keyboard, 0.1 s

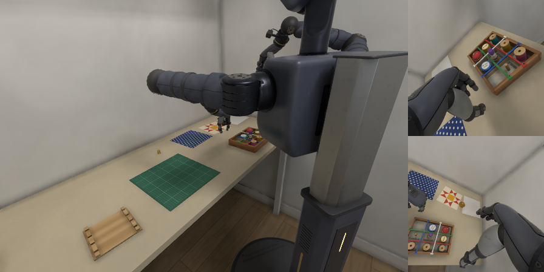R 314 141 1061, 0 100 0, -50 0 87, 96, tips 15 -12 123, 21 106 124, 4 106 125, -13 107 122, -28 104 102. L 89 444 1028, 1 100 0, -76 1 -65, 19, tips 15 -23 124, 15 -71 125, 7 -43 73, -10 -41 65, -22 -39 59. Base. Camera 542, -3 42 91, 100 6 0

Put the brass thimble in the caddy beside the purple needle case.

L> a26 s4 q2
